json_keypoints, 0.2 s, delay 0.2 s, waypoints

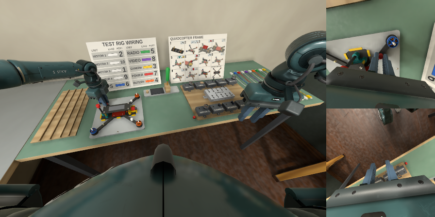R 330 -284 186, 0 0 -100, 16 99 0, 28. L 552 330 39, 1 0 -100, 99 -17 1, 13. Base. Head 0 48. Camera 108 0 478, 67 0 -74, 0 -100 0
{"right": {"points": [329.8, -283.9, 306.1, 326.0, -307.7, 186.1, 333.8, -260.1, 186.1]}, "left": {"points": [550.7, 329.9, 158.6, 567.8, 327.3, 38.7, 535.4, 332.9, 38.5]}, "base": [0.0, 0.0, 0.000], "head": [0.001, 0.837]}

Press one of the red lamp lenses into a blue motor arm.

{"right": {"points": [329.7, -282.6, 305.5, 326.1, -307.0, 185.6, 333.6, -259.4, 185.4]}, "left": {"points": [550.5, 329.7, 155.4, 561.5, 328.5, 35.5, 541.8, 331.9, 35.4]}, "base": [0.5, -0.2, 0.000], "head": [-0.001, 0.833]}
